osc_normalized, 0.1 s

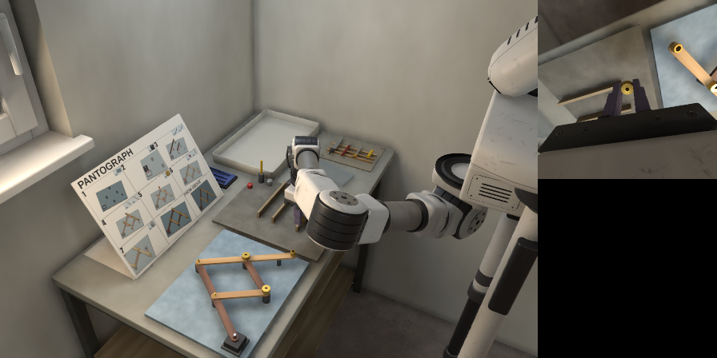R 613 -1 98, 0 0 -100, 10 99 0, 20. Camera 227 890 928, 39 -71 -59, -87 -48 1

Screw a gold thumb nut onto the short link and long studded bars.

[0.034, 0.140, 0.011, 0.005, 0.004, 0.301, 0.78]
